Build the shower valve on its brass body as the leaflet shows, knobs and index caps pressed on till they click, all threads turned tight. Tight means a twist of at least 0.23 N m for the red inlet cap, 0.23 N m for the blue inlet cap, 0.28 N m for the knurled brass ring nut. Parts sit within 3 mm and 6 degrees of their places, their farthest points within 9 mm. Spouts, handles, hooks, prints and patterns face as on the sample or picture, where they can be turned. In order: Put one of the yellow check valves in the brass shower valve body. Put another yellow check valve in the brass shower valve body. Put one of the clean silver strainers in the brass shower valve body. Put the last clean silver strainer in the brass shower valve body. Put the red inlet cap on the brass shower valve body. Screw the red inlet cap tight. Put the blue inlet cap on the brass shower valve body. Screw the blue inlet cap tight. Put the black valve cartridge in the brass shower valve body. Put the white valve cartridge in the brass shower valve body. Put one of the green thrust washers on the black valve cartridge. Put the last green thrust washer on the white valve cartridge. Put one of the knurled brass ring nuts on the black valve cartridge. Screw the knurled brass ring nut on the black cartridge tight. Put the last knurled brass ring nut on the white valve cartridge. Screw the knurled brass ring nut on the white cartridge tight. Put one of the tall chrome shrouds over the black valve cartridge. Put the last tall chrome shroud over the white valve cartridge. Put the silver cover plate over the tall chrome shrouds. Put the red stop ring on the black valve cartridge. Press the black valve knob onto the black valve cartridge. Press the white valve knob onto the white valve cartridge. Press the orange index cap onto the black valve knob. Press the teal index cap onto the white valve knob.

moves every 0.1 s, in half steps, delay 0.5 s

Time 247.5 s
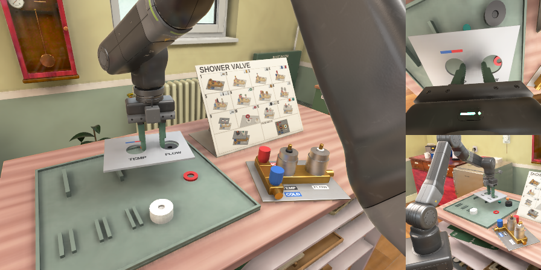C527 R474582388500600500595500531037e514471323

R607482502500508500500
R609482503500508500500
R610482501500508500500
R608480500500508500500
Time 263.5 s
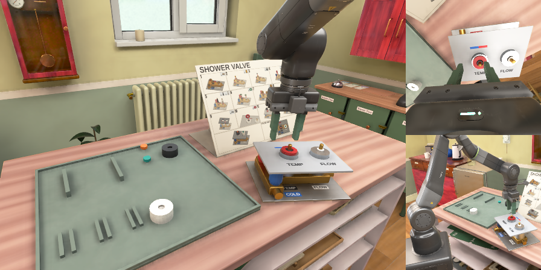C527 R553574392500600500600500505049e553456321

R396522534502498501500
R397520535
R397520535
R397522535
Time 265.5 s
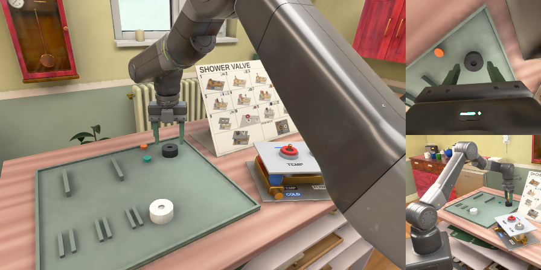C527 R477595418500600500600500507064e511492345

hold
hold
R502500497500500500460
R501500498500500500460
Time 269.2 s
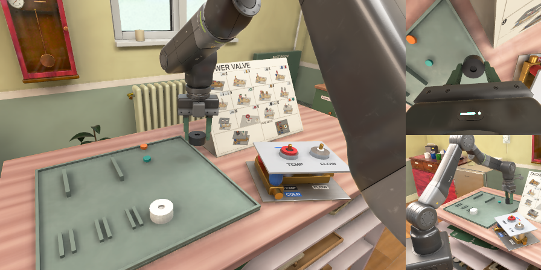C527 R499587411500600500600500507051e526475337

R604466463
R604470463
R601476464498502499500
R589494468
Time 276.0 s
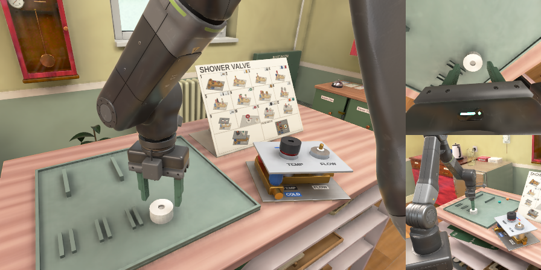C527 R481595352500600500598500479064e515462307

R503532499
R503540499
R503530499
R501516498
hold
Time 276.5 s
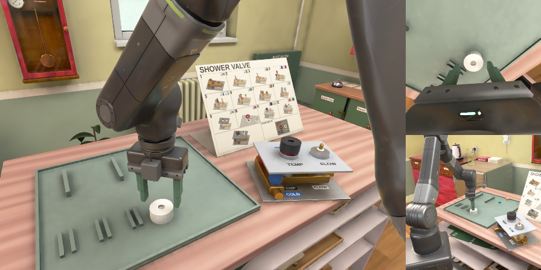C527 R481595352500600500598500479064e514462308

hold
R503500499500500500460
R503502499500500500460
R501502498500500500460
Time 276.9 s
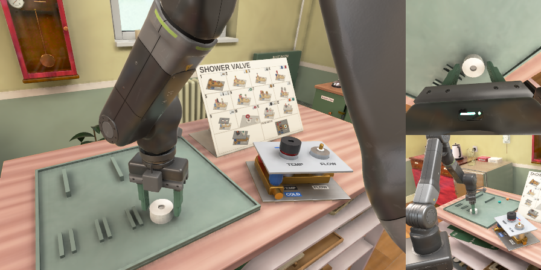C527 R481601352500600500598500479064e511466310

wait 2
R503500499500500500460
R503500499500500500490
R503500499502500501490
R501500498502500501490
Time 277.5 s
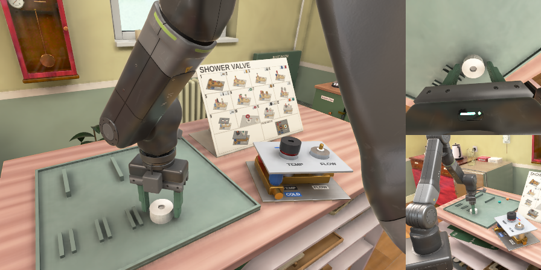C527 R481602352500600500598500479064e510466311

R501502498500500500500
hold
hold
hold
hold
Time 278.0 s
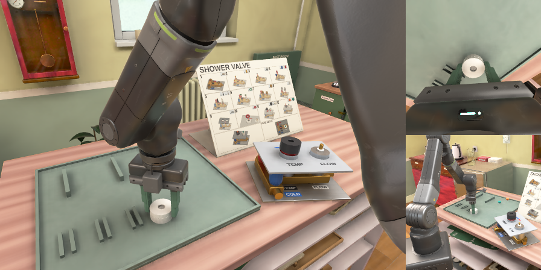C527 R481602352500600500598500479050e510466311

hold
R503500499
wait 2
R503502499
hold
R503498499
R508480503
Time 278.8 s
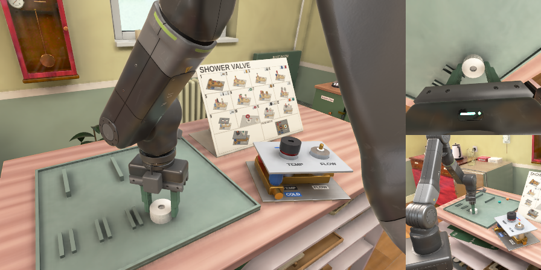C527 R481602352500600500598500479050e510466311

R520460506
R545450516
R568450524
R586454533
R597458535
R600462538
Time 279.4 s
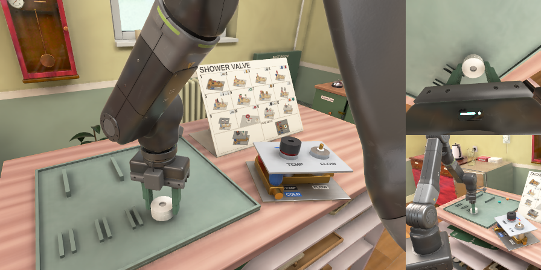C527 R482599352500600500598500479050e511465310

R602464539
R602464539
R602464539
R602464539
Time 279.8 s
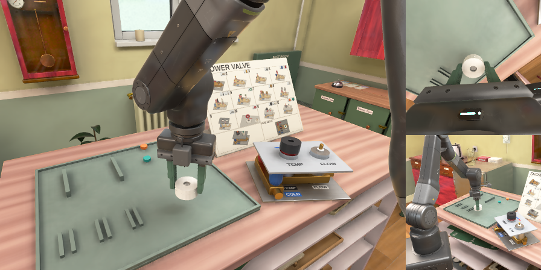C527 R494590357500600500598500479050e524458309

R602464539
R602464539
R602464539
R602464539
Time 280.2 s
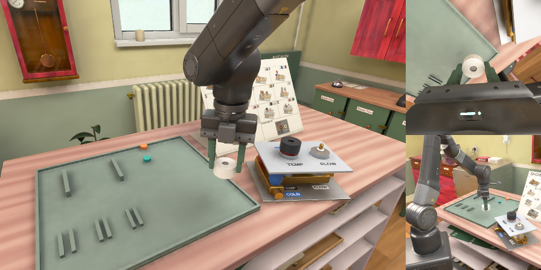C527 R518580366499600500598501479050e537453309

R602464539
R603468540
R603474540
R603488540
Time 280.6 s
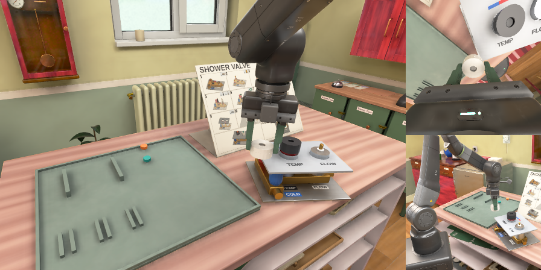C527 R540572375499600500598501479050e548451308

R600506538
R578530528
R548548518
R522548507
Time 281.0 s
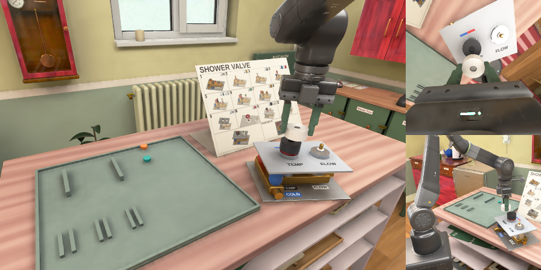C527 R562565383499600500598501479050e557450309

R506538502
R501520498
hold
hold
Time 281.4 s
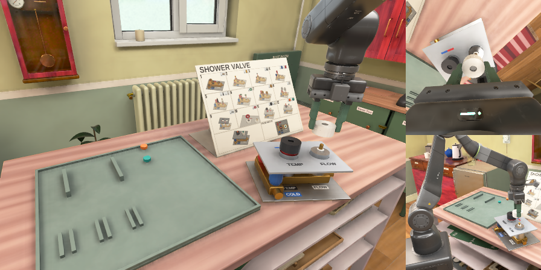C527 R580568390499600500598501479050e564453317

hold
hold
hold
R497502498
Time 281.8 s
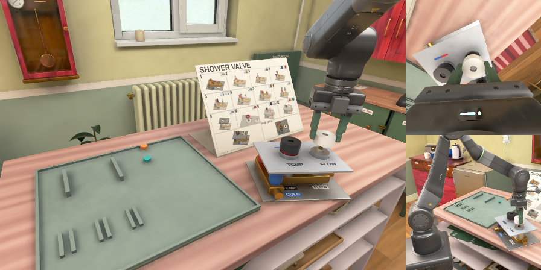C527 R582574391500600500598500479050e565456323

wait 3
R499502497
R499506497
R499516497
R500526500
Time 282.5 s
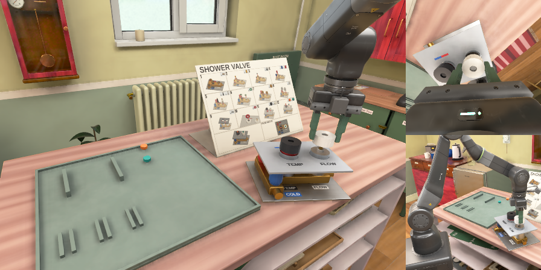C527 R582574391500600500598500479050e565456323

R500528500
R501522498
R499520497
R501524498
R501528498
R501532498
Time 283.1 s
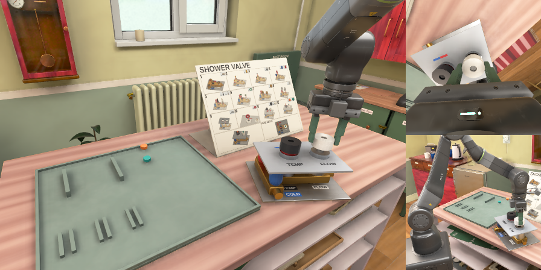C527 R582577391500600500598500479050e565457325

R501534498
R499536497
hold
hold
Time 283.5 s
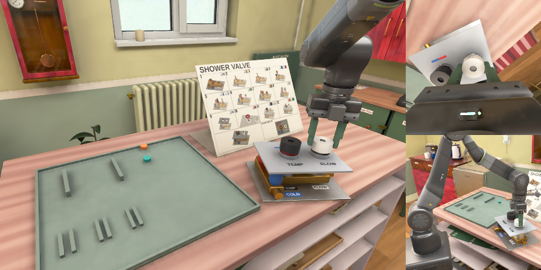C527 R582579391500600500598500479050e565458326

R501522498
R501510498
R501504498
R499500497500500500510
R499500497500500500509
hold
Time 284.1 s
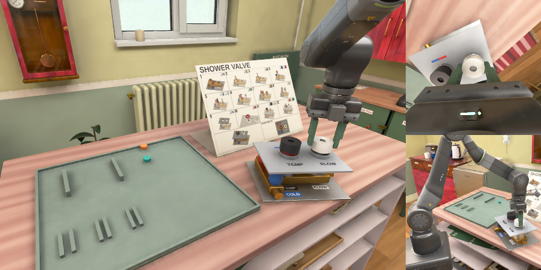C527 R582579391500600501598500479050e565458326

hold
hold
hold
R501498498
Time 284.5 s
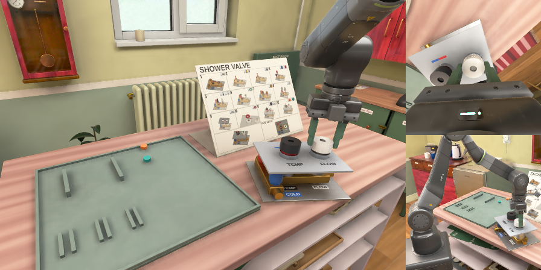C527 R582579391500600501598500479050e565457325

R501478498
R496458499
R469450506500494500500
R441456513500486500476
